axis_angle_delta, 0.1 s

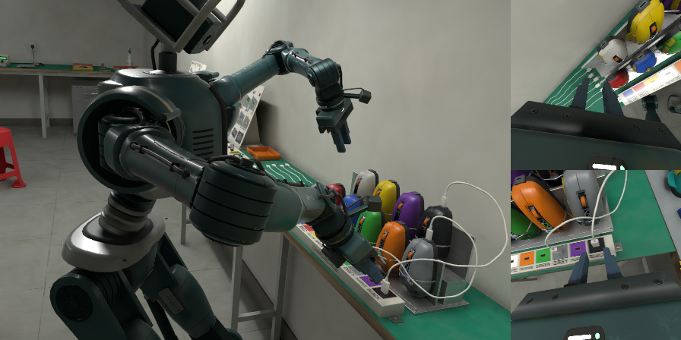R 486 -92 879, 58 35 -73, 53 -85 1, 28. L 414 275 1048, 34 37 -87, -33 -81 -48, 26. Base. Camera 380 -921 1307, -15 95 -28, 98 18 7

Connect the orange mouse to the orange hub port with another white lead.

right position: -1.8 -1.1 1.8; rotation: -0.76 0.54 0.37 6.7
left position: -0.1 0.1 0.0; rotation: 0.42 0.57 -0.70 5.7
base: 0.0 0.0 0.0
